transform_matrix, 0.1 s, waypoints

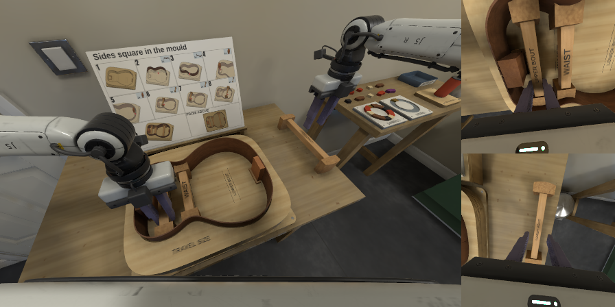R 584 -298 125, 0 0 -100, 35 -94 0, 48. L 278 176 54, -17 -6 -98, 35 -94 0, 24. Base. Head 0 50. Camera 147 0 479, 64 0 -77, 0 -100 0
right matrix: 0.936 0.351 -0.001 0.584 0.351 -0.936 0.003 -0.298 0.000 -0.003 -1.000 0.125; gripper: 0.048
left matrix: 0.921 0.352 -0.168 0.278 0.346 -0.936 -0.065 0.176 -0.179 0.002 -0.984 0.054; gripper: 0.024
base: 0.000 0.000 0.000
head: 0.002 0.878

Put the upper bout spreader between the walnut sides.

right matrix: 0.936 0.352 -0.003 0.584 0.352 -0.936 0.001 -0.299 -0.003 -0.002 -1.000 0.125
left matrix: 0.925 0.344 -0.164 0.278 0.338 -0.939 -0.063 0.176 -0.176 0.002 -0.984 0.054; gripper: 0.000
head: 0.015 0.871
